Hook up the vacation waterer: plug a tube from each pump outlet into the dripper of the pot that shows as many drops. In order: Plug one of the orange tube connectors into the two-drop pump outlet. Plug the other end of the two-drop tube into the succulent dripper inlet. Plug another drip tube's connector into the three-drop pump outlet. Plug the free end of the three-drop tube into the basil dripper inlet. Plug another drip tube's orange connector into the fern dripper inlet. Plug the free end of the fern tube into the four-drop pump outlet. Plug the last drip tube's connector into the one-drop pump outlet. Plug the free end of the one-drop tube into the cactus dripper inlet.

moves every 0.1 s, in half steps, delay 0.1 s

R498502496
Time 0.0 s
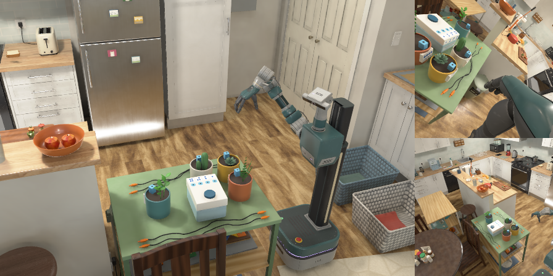C532 R562763749500600500406500465096t515488623i521606624m504606625r487607622l472604602e600756824

Rm500498500
Ri498500500m500481499r500489501l500498501
Ri496500500m500456485r500458494l502476507
Ri495500500m502444462r502436467l506446496
Rm502458456r503448447l507438468
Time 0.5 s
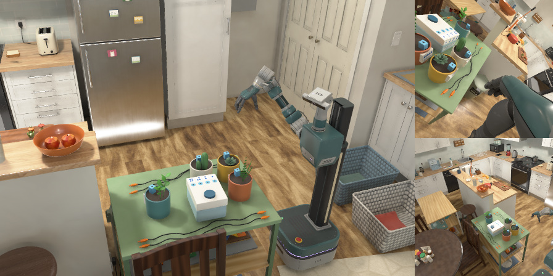C532 R562763749500600500406500465087t515488623i518605624m504574618r487579621l473590608e600756824

Ri498500500m502481468r502475456l504461454
Rl502488462
Rm500498493
Ri499499500m500500495r500501495l501500494
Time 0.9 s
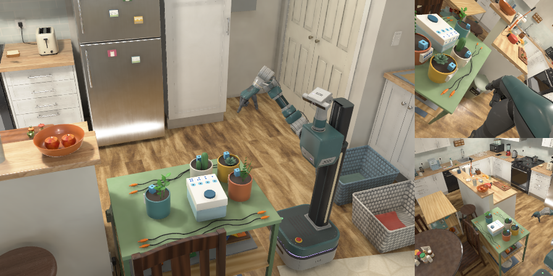C532 R562763749500600500406500465072t515488623i516605624m506544579r490539571l478539565e600756824

Rt500506501i499494501
Rt500511501i500489501l500500499
Rt500512501i500486498
Rt500511499i500487493
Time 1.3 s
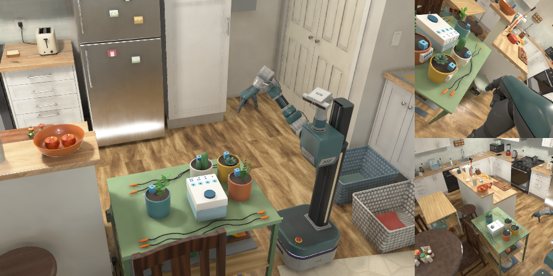C532 R562763749500600500406500465063t515493624i515599625m506544574r490540567l479539560e600756824

Rt500511494i500487486
Rt500513486i501488485
Rt500511484i501489490
Rt501509488i502490496
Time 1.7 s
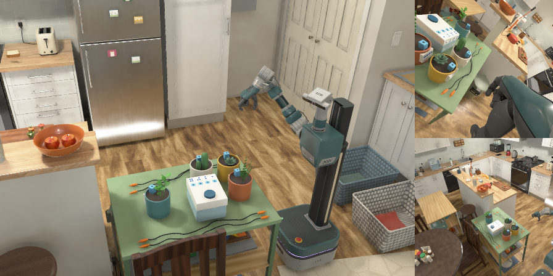C532 R562763749500600500406500465034t516512616i516578610m506544574r490540567l479539560e600756824

Rt501510494i501491499
Rt501510498i501494500
Rt501509499
Rt500506498i501493497m500500499r500500498l500500499
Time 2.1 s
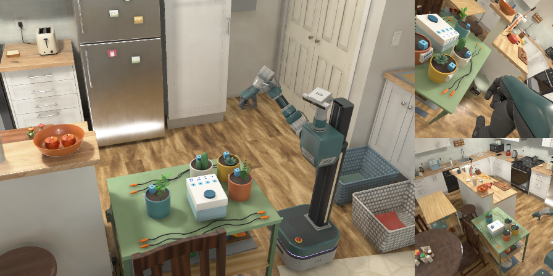C532 R562763749500600500406500465018t517523607i517568608m506544574r490540567l479539560e600756824

Rt500496500i500497500m501500500r500500499l501500500
Rt501500500i500499500
Rt501501501m500500501
hold
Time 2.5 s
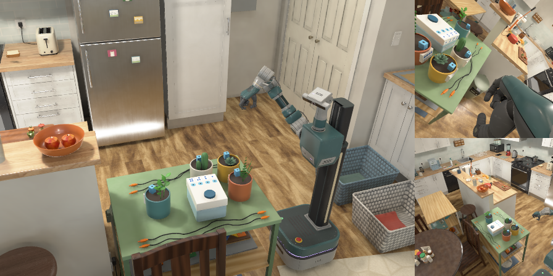C532 R562763749500600500406500465016t517524606i518565608m507544574r490540566l479539559e600756824

Rt500505498i501494498m499500499
Rt501514494i503485493m500500497r500500497l500500498
Rt500501500i500501500m500500501r500500501l499500500
Rm500500501r500500501
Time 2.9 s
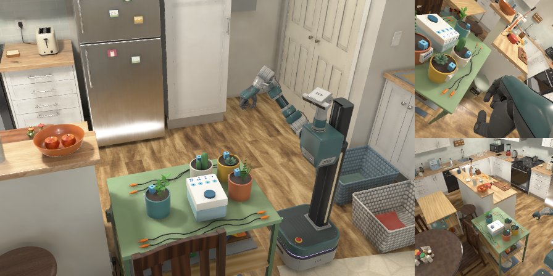C532 R562763749500600500406500465001t518534604i519556604m506543572r490540565l479539559e600756824

Rt499493503l500500501
hold
hold
hold
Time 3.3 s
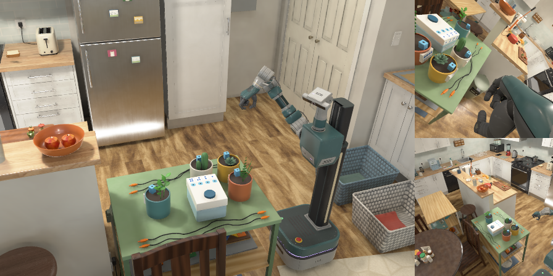C532 R562763749500600500406500465011t517529606i518566607m506543574r490540566l478539559e600756824

hold
R496504494
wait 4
R498500496
R498492496e505500522
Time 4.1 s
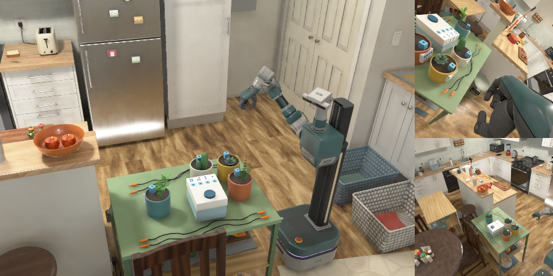C532 R562763748500600500406500465011t517529606i518566607m506543574r490540566l478539559e600756824

R498486496e505492522
R498480498e505486524
R498474498e505482524
R498466496e507474522
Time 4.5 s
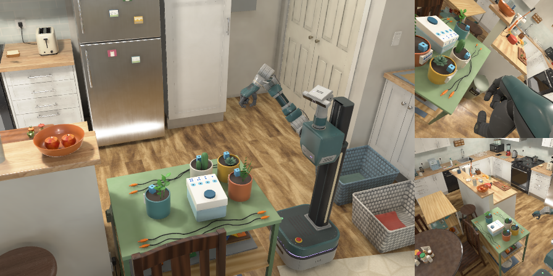C532 R562759748500600500406500465011t517529606i518566607m506543574r490540566l478539559e600753824

R498462496e507470520
R498456496e507468520
R498452498e505466520
R498454498e505466520
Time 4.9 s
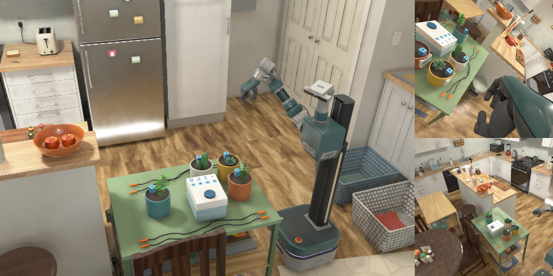C532 R562749748500600500406500465011t517529606i518566607m506543574r490540566l478539559e600744823

R498460496e505468522
R498460496e507468522
R498464496e507470524
R498464496e505472524
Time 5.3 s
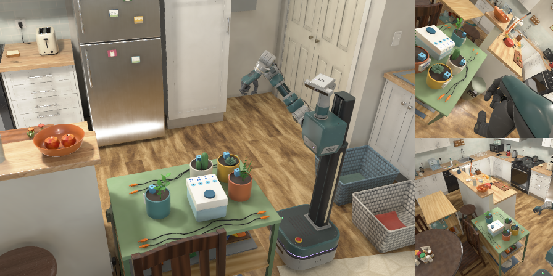C532 R562740748500600500406500465011t517529606i518566607m506543574r490540566l478539559e600735823

R498462496e505470524
R498460496e505468524
R498460496e507468524
R498462496e507470524
